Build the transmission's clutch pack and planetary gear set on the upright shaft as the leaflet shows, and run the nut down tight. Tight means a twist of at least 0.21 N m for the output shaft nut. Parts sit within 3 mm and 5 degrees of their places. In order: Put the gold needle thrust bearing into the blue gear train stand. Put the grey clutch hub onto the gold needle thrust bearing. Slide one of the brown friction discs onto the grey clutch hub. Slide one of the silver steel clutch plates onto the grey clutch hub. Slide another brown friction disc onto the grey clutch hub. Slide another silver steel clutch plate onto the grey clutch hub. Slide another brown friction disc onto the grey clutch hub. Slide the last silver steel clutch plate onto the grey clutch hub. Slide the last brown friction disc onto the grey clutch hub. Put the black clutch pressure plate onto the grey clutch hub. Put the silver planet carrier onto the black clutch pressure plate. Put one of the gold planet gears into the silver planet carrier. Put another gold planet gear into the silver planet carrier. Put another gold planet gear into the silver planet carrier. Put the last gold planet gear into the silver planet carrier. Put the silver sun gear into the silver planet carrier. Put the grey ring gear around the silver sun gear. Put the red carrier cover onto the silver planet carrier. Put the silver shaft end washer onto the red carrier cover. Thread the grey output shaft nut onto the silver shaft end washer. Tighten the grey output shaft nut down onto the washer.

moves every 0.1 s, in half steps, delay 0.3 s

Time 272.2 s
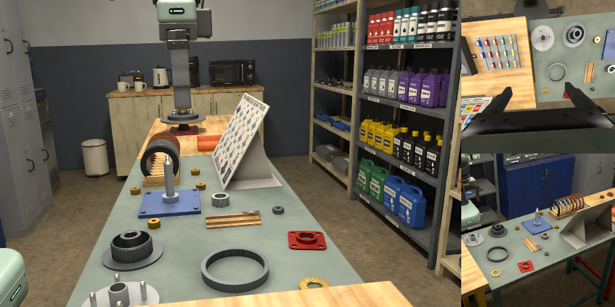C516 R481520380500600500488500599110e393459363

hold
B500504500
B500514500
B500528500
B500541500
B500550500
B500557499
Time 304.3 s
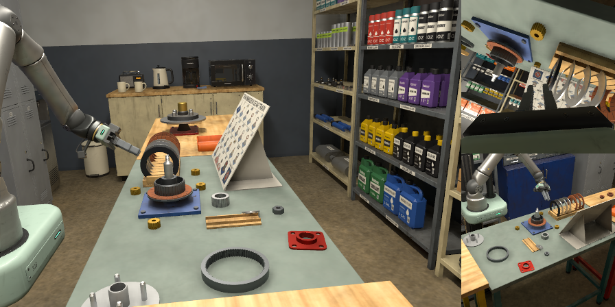C516 R421579537588548495484539591019e360484480

R488500533536502504500e482502499
R490510531532502502500
R493524524522502501500
R497532514514502501500
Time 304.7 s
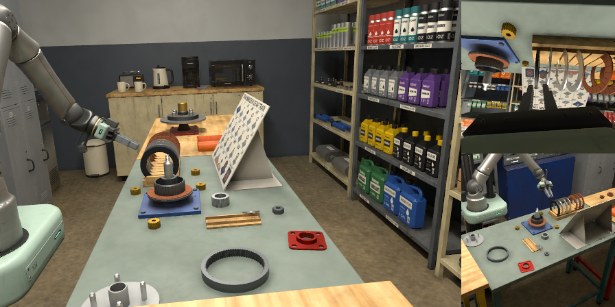C516 R419576545586550506487512598019e358483478

R498522506
hold
hold
R512506501
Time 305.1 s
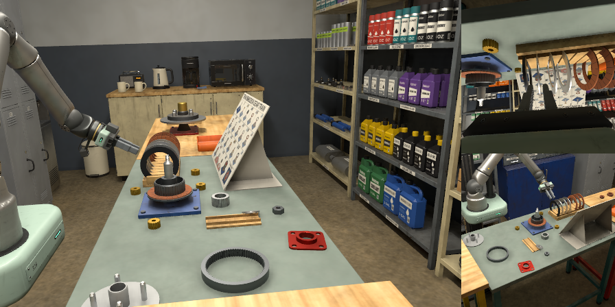C516 R417582549586550512488497599019e355486481

R524514503
R532520506
R532518506500500502500
R522512503
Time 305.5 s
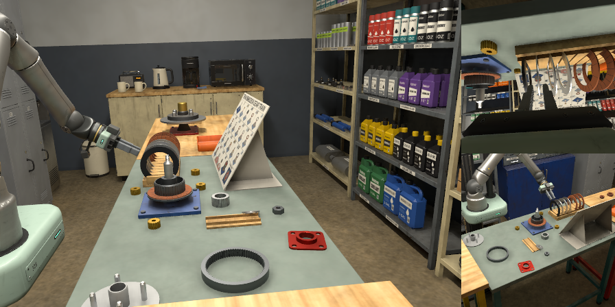C516 R419583549586550512488497599019e355487482

R510506501
hold
hold
R500500500500500500482
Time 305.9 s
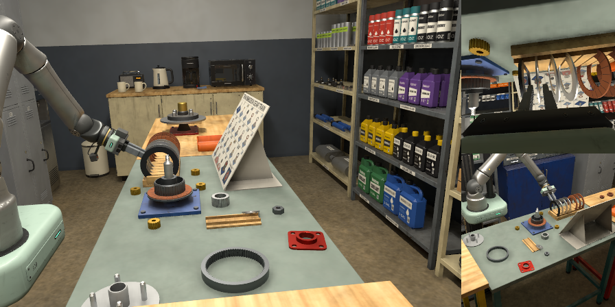C516 R424586550586550512488496599019e357489485

hold
hold
hold
hold
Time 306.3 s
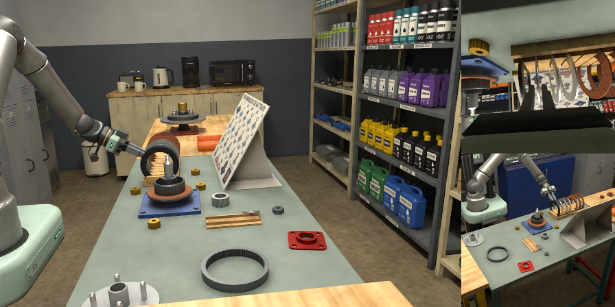C516 R425586550586550512488496599003e358489485

hold
R500478500
R500450500
R502422498
R502404498498500498500
R502394496496500498500
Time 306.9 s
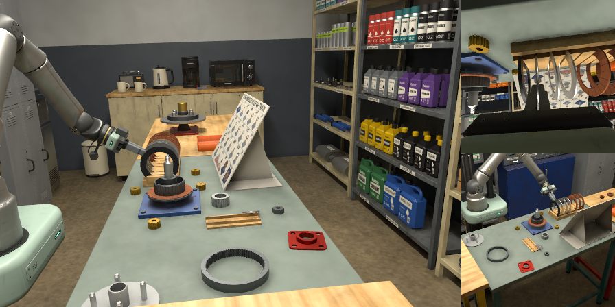C516 R425583550585550512488497599003e358488484

R502394492492500498500
R505402486484498497500
R505416478476496495500
R506446472470496494500
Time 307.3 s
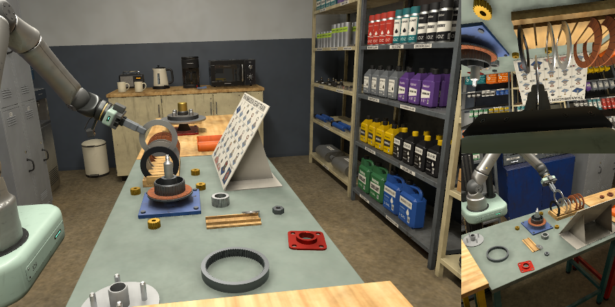C516 R425562549586550511488499599003e361479474

R508474470466496494500
R510496469466494492500
R510508467466494492500
R508512466464496494500
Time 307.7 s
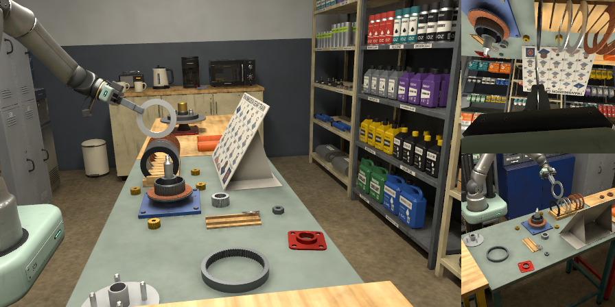C516 R426547544587550504485518597003e363472465

R510512465464496494500
R510512465464494494500
R510514463464494494500
R512516463464496494500
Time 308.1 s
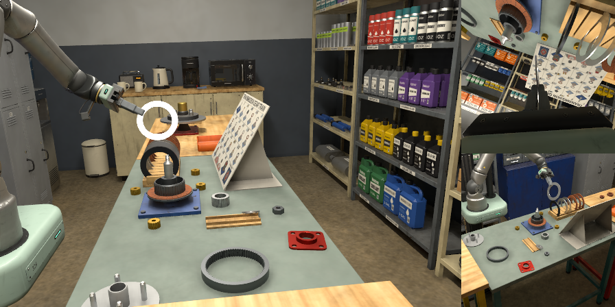C516 R428548537589545495483544588003e364472465

R512516461464496492500
R512516461464494494500
R512516461464494494500
R514516461464496494500
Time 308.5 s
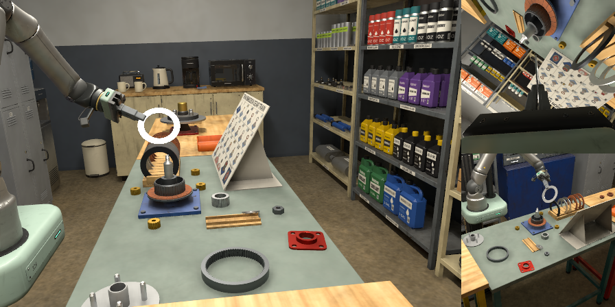C516 R431552529591539487482567572003e364473466

R514518461464496494500
R514520459466496494500
R515520457466496494500
R515520457464496494500
